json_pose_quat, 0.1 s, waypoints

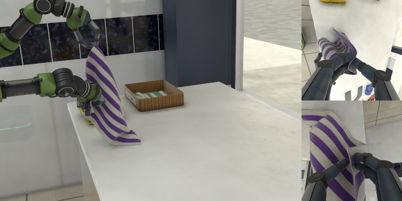R 526 -27 195, 16 77 -62, -98 21 0, 9, tips 0 -14 145, 12 12 146, -12 12 146. L 567 31 412, 43 -1 -90, 89 -12 43, 0, tips 0 7 145, 12 -2 146, -12 -5 147. Base. Camera 326 -1430 644, 28 91 -30, 95 -31 -5
{"right": {"position": [0.526, -0.027, 0.195], "rotation": [0.340, -0.566, 0.699, 0.275], "gripper": 0.009, "thumb": [0.000, -0.014, 0.145], "index": [0.012, 0.012, 0.146], "middle": [-0.012, 0.012, 0.146]}, "left": {"position": [0.567, 0.031, 0.412], "rotation": [0.152, 0.729, 0.647, 0.162], "gripper": 0.000, "thumb": [0.000, 0.007, 0.145], "index": [0.012, -0.002, 0.146], "middle": [-0.012, -0.005, 0.147]}, "base": [0.000, 0.000, 0.000]}

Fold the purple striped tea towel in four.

{"right": {"position": [0.526, -0.029, 0.195], "rotation": [0.342, -0.562, 0.701, 0.277], "gripper": 0.015, "thumb": [0.000, -0.017, 0.146], "index": [0.012, 0.016, 0.147], "middle": [-0.012, 0.016, 0.147]}, "left": {"rotation": [0.155, 0.725, 0.651, 0.162], "thumb": [0.000, -0.016, 0.132], "index": [0.012, 0.016, 0.137], "middle": [-0.012, 0.014, 0.137]}}
